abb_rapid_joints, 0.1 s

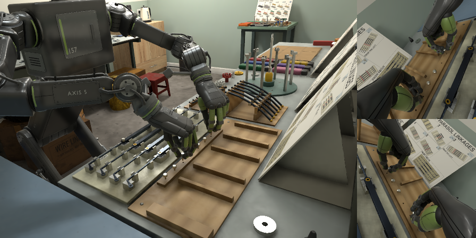R joints 68 38 -77 88 58 -50 24, 587 -126 38, 4 3 -100, 86 50 5, 3, tips 15 38 124, 23 57 126, 6 55 125, -10 40 61, -21 40 55. L joints 62 24 -68 85 45 -60 28, 587 36 39, 5 -3 -100, -87 49 -6, 3, tips 15 -38 124, 24 -55 125, 6 -57 125, -10 -40 61, -21 -40 55. Torso joints 366. Base. Camera 934 -618 420, -52 74 -43, 83 56 -6
T_ROB_R: MoveAbsJ [68.1,38.4,-77.4,88.0,58.3,-50.3,23.5], vmax, fine, tool0;
T_ROB_R: g_MoveTo 3.0;
T_ROB_R: Set_thumb [14.7,37.7,123.8];
T_ROB_R: Set_index [23.5,56.5,125.5];
T_ROB_R: Set_middle [6.0,54.8,124.7];
T_ROB_R: Set_ring [-9.8,40.0,61.4];
T_ROB_R: Set_little [-21.1,40.2,55.5];
T_ROB_L: MoveAbsJ [61.7,24.0,-67.7,84.7,45.1,-60.2,28.5], vmax, fine, tool0;
T_ROB_L: g_MoveTo 2.8;
T_ROB_L: Set_thumb [15.5,-38.0,124.3];
T_ROB_L: Set_index [23.8,-54.8,125.4];
T_ROB_L: Set_middle [6.2,-56.8,125.5];
T_ROB_L: Set_ring [-9.8,-40.1,61.3];
T_ROB_L: Set_little [-20.9,-40.2,55.3];
Set_torso [366.5];
Set_base [0.0,0.0,0.0];

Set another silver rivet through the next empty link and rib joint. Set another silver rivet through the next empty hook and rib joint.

T_ROB_R: MoveAbsJ [69.4,39.7,-76.5,90.9,59.0,-52.7,24.5], vmax, fine, tool0;
T_ROB_R: g_MoveTo 0.0;
T_ROB_R: Set_thumb [15.1,44.2,121.7];
T_ROB_R: Set_index [22.5,51.9,123.9];
T_ROB_R: Set_middle [5.9,51.5,123.2];
T_ROB_R: Set_ring [-9.9,40.0,59.7];
T_ROB_R: Set_little [-21.2,40.6,53.5];
T_ROB_L: MoveAbsJ [62.8,24.8,-66.9,87.8,45.7,-63.1,29.7], vmax, fine, tool0;
T_ROB_L: g_MoveTo 0.0;
T_ROB_L: Set_thumb [16.1,-44.8,122.2];
T_ROB_L: Set_index [22.8,-51.1,123.9];
T_ROB_L: Set_middle [6.1,-53.4,123.8];
T_ROB_L: Set_ring [-9.9,-40.1,59.6];
T_ROB_L: Set_little [-21.0,-40.1,53.3];
